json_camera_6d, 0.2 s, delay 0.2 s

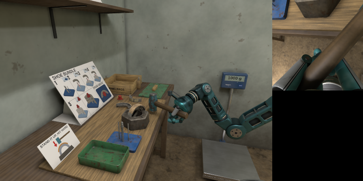R 170 162 899, -59 78 21, 55 20 81, 19, tips 0 32 106, -13 -7 121, 6 -3 139. Base. Camera 501, -2 -94 -35
{"arm": {"position": [0.170, 0.162, 0.899], "rotation": [-0.592, -0.592, 0.548, 0.553, 0.196, 0.810], "gripper": 0.019, "thumb": [0.000, 0.032, 0.106], "index": [-0.013, -0.007, 0.121], "middle": [0.006, -0.003, 0.139]}, "base": [0.000, 0.000, 0.000]}

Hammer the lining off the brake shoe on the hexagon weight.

{"arm": {"position": [0.171, 0.179, 0.906], "rotation": [-0.589, -0.629, 0.507, 0.549, 0.149, 0.822], "gripper": 0.034, "thumb": [0.000, 0.030, 0.117], "index": [-0.021, -0.012, 0.102], "middle": [0.018, -0.011, 0.122]}, "base": [0.000, 0.000, 0.000]}
